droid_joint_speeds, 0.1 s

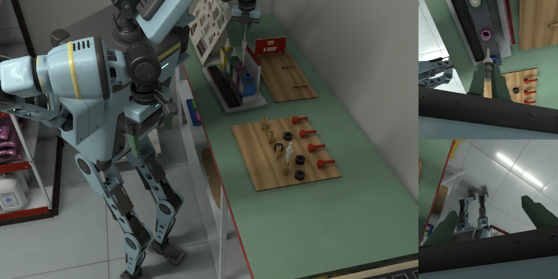R joints 1 137 46 113 -42 88 -131, 356 -244 429, 0 0 -100, 0 -100 0, 110. L joints 98 128 -63 127 107 -101 114, 164 546 293, 0 -1 -100, 93 36 0, 13. Torso joints 468. Base. Camera 888 -787 1091, -42 62 -67, 83 56 0

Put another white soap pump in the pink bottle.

[-0.03, 0.00, -0.01, 0.01, -0.01, -0.02, 0.00, 0.00, 0.01, 0.19, -0.08, -0.05, -0.10, 0.01, -0.26, 1.00, 0.007, 0.000, 0.000, 0.00]
